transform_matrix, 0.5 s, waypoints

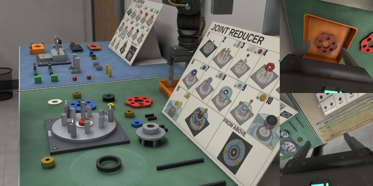R 517 -350 370, 0 0 -100, 0 -100 0, 110. L 664 431 51, 0 0 -100, -99 -16 0, 100. Base. Camera 401 -628 398, 9 94 -34, 100 -10 1
right matrix: 1.000 0.000 -0.001 0.517 0.000 -1.000 0.000 -0.350 -0.001 0.000 -1.000 0.370; gripper: 0.110
left matrix: 0.164 -0.987 0.003 0.664 -0.987 -0.164 -0.005 0.431 0.005 -0.002 -1.000 0.051; gripper: 0.100
base: 0.000 0.000 0.000

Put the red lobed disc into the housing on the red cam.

right matrix: 1.000 0.000 0.000 0.517 0.000 -1.000 0.000 -0.350 0.000 0.000 -1.000 0.370
left matrix: 0.164 -0.986 -0.005 0.622 -0.986 -0.164 -0.004 0.421 0.003 0.005 -1.000 0.074
